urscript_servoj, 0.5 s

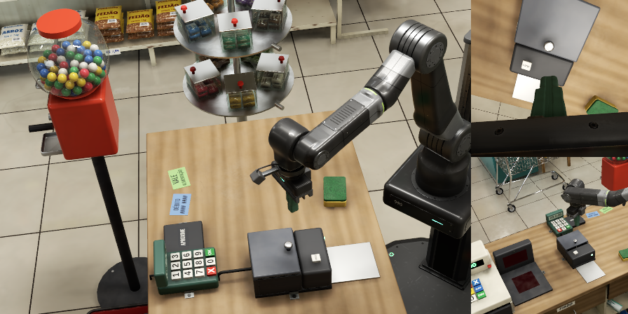R joints 9 32 65 0 83 12, 577 -149 244, -1 1 -100, -37 -93 0, 0. Torso joints 491. Camera 1534 593 1568, -52 -50 -69, -63 77 -8
servoj([0.1605, 0.5545, 1.1426, 0.0039, 1.4512, 0.2132])
rq_move(255)
set_torso([0.491])

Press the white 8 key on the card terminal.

servoj([0.2989, 0.8079, 0.8219, 0.0025, 1.5092, 0.2695])
rq_move(254)
